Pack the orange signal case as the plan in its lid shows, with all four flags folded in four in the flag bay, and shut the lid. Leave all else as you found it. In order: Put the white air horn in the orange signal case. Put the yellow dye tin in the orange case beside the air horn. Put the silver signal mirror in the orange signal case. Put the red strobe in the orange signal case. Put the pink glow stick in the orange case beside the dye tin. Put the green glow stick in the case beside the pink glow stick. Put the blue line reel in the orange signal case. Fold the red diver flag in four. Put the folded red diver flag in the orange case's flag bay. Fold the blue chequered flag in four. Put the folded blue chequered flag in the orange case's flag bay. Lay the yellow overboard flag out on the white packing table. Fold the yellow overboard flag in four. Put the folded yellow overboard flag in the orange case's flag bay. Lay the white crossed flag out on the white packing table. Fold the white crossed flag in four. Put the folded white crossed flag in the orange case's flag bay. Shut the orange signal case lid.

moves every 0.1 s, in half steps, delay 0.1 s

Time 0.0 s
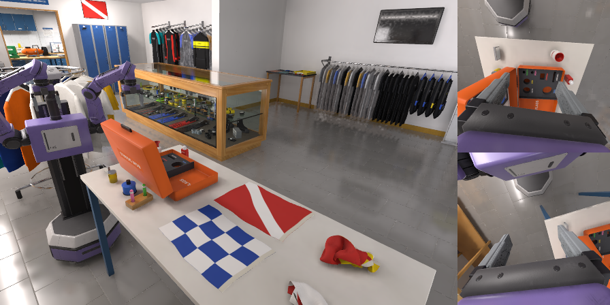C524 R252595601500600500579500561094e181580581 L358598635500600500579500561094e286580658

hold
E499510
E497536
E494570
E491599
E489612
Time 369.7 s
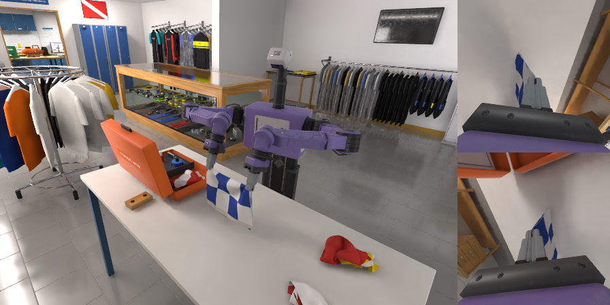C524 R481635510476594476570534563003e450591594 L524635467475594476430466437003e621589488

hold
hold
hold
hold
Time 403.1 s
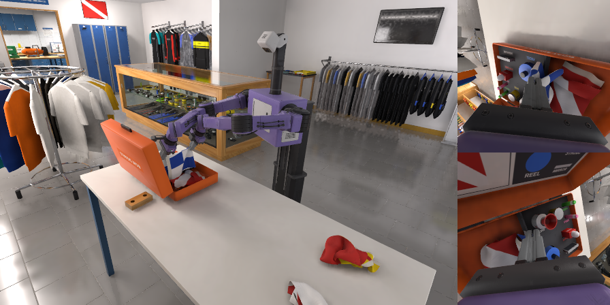C524 R411651566454585525449452571003e470599630 L448652602460586531555549432002e517583519

R516536485 L518536484
R523532478495498502500 L523532478499500497500
R529528471496498500500 L530528472e511508472
R536526466494498499500 L535524468498500495500e516508465
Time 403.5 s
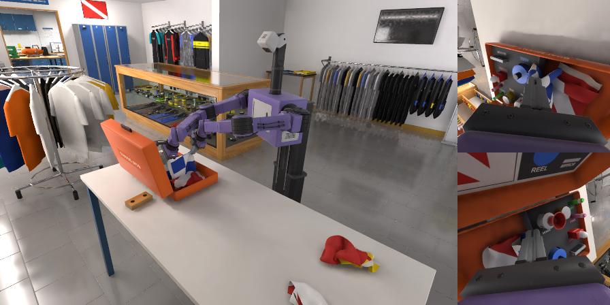C524 R413657565453585524450452572003e471601629 L450657600460586531555549432002e517585517

R536524464494500499500 L536524464498500495500
R539522463494500499500e514516480 L539522463498500495500
R540524461494500499500e516518479 L539526463498500495500
R540526461494498499500 L539526463
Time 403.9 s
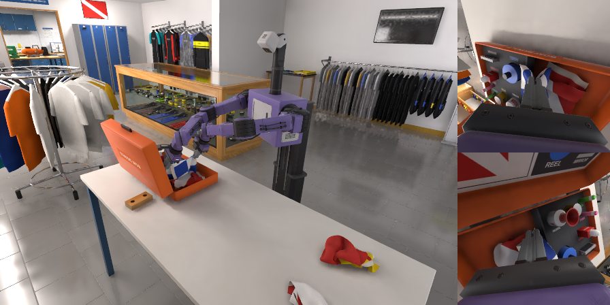C524 R419661559453586521449455573003e472603626 L455661595463588530556547432002e519586512

R539528463 L539528463498500495500
R537530462496498500500 L539530463
R536530464496498500500 L536530464498500495500
R536530464 L538532465e522510466
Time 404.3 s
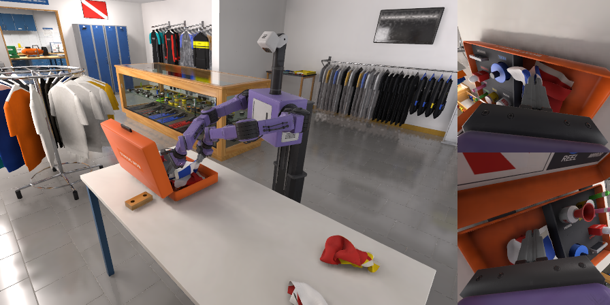C524 R425666553453587518449457574003e475605623 L461665589464589529557546432002e522586507

R538530465496498500500 L538532465498500495500e521512470
R538530465494500499500 L538530465e524512467
R536528466e522516475 L536528466498500495500
R531526470 L531526470
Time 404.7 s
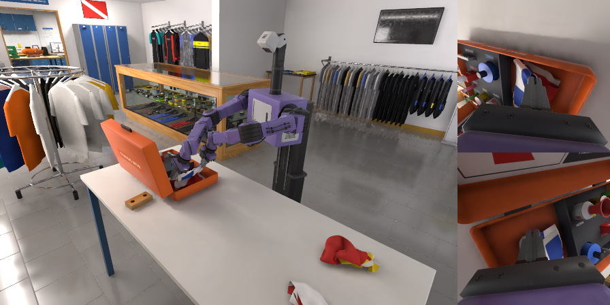C524 R430670548453587516448459575003e478607619 L466670583466590529558544431002e525588502

R524522476496498498500 L523520478
R516512483 L516514483
R509508491
hold
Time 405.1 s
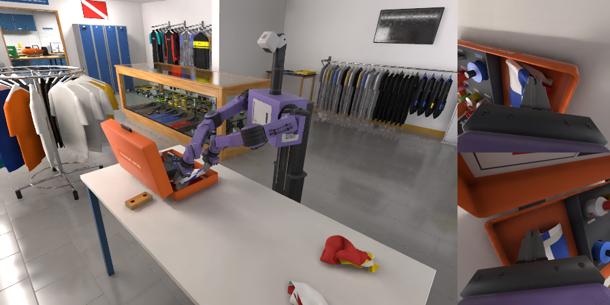C524 R434674543454588514448460575003e480609616 L470674579468590528559542431002e528589499

hold
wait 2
L502502501
R501504498 L503504499
R503508499 L503508499
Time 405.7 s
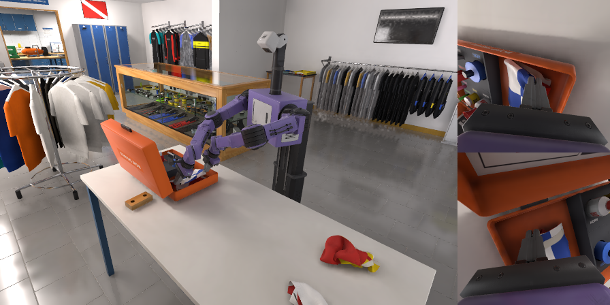C524 R435675543454588513447461575003e481609615 L471675579468590528559542431002e528589498

R503512497500500500510 L503512497500500500505
R503514497500500500505 L503514497
R504512495500500500512 L503514497500500500512
R504510495 L503510497
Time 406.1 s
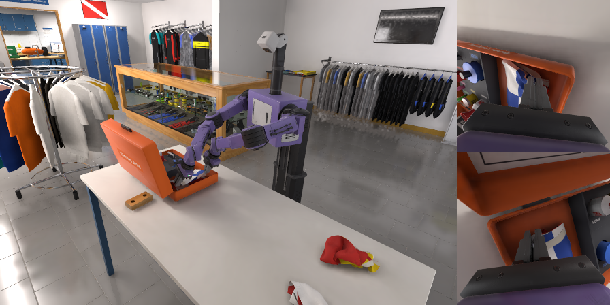C524 R435676542454588513447461575007e481609615 L472676578468590528559542431014e528590498

R504504495500500500508 L504504495500500500509
R504500495 L504498495
R506494496500500500503 L507494494500500500503
R508490493 L508490493
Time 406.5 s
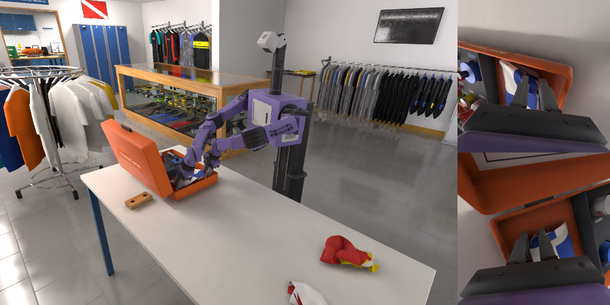C524 R436677542454588513447461575026e482610613 L472677578468590528559542431026e529591498

R511486490 L511488490
R513484486 L513484486
R516480485 L516480485
R517472486 L517472486
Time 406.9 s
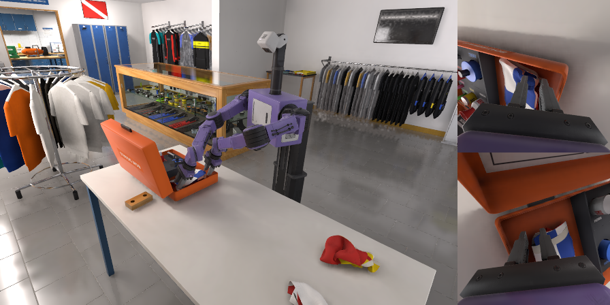C524 R437675540454588513447461575026e483609613 L474675576468590528559542431026e530589496

R520462485e503492495 L519462487
R522450486 L521450488
R524440487 L524440487
R530430487 L531432486e530456474
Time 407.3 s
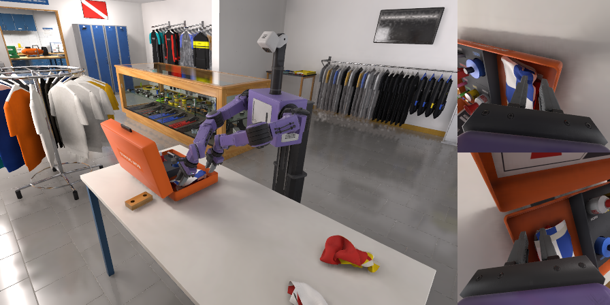C524 R440669538454588513447461575026e483607612 L477669574468590528559542431026e533585493

R538424484 L538424484e539456467
R550420483 L550420483e546454466
R557418482 L557418482e550452468
R559422483 L559422483e551456471
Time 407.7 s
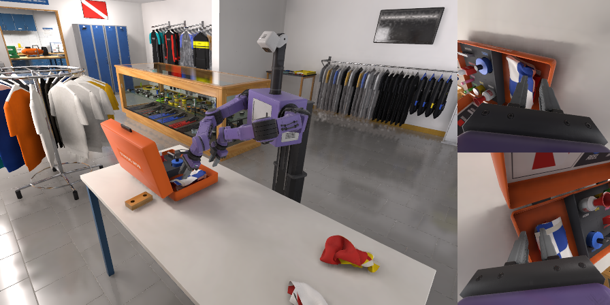C524 R446658535454588513447461575026e482604611 L482658571468590528559542431026e538579488

R554428483 L555430486
R543446489 L544446490
R530460492 L533462491
R518478495 L518478495
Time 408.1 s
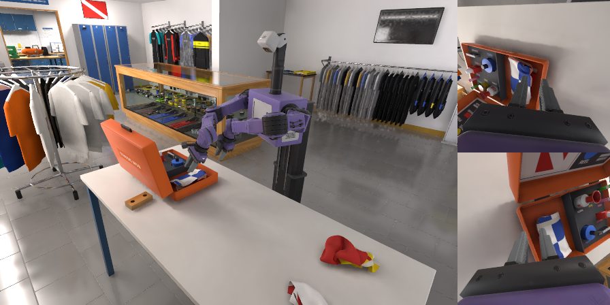C524 R454647533454588513447461575026e482599610 L491647569467590528559543431026e546572483

hold
R503496499
hold
hold
B500500503
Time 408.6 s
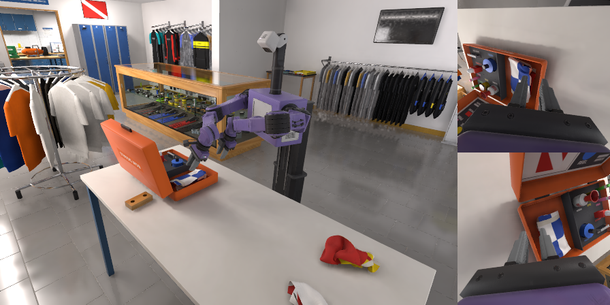C524 R456645532454588513447461575026e482598609 L492645568468590528559542431026e548570482

B500500512
B500500526
L501500498 B500500541
R504498496 B500500553
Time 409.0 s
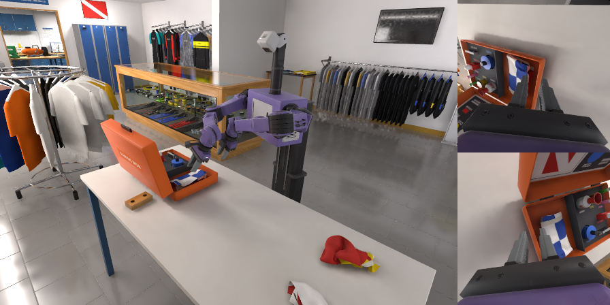C524 R459645527453588511444461573026e482598606 L494645565467591526562542434026e552570482

Re504506497 L505500496 B500500563
B500500571
B500500578
R500500500 B500500581
